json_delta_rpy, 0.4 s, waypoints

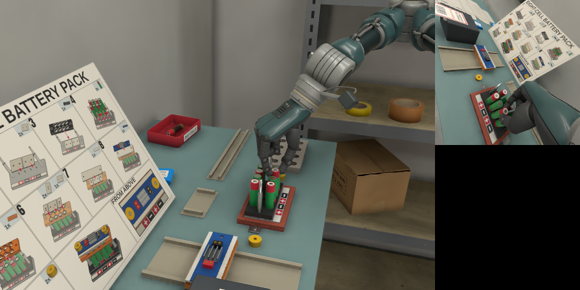R 437 -104 86, 2 -1 -100, 80 60 1, 5, tips 16 32 124, 16 59 125, 7 45 63, -10 43 56, -22 42 51. Base. Camera 289 666 517, 30 -85 -44, -94 -33 0

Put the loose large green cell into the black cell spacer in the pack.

{"arm": {"position": {"x": 0.3, "y": -0.7, "z": -6.0}, "grip": 0.00, "thumb": {"thumb_x": 1.7, "thumb_y": 13.8, "thumb_z": -3.9}, "index": {"index_x": 2.5, "index_y": -13.5, "index_z": -4.8}, "middle": {"middle_x": 0.0, "middle_y": 0.0, "middle_z": -0.1}, "ring": {"ring_x": -0.1, "ring_y": 0.3, "ring_z": -0.2}, "little": {"little_x": 0.6, "little_y": -0.9, "little_z": 0.8}}, "base": {"forward": 0.0, "left": -0.1, "turn_left": 0.0}}
